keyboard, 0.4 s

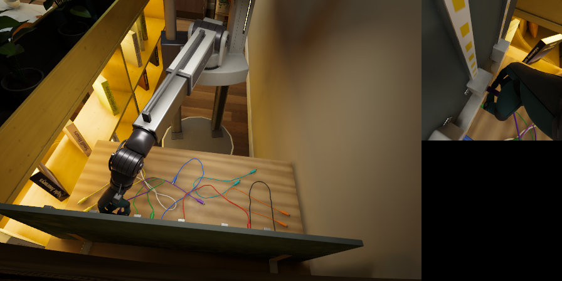R -234 743 200, 29 87 -40, -95 31 -1, 0, tips 17 34 105, 19 60 104, 7 32 70, -7 28 65, -17 31 56. Base. Camera 899, 8 81 58, 100 -9 0

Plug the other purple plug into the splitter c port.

> z8 thumb 1 -3 -1 index 0 4 1 middle 0 3 10 ring -1 1 7 little -2 1 12
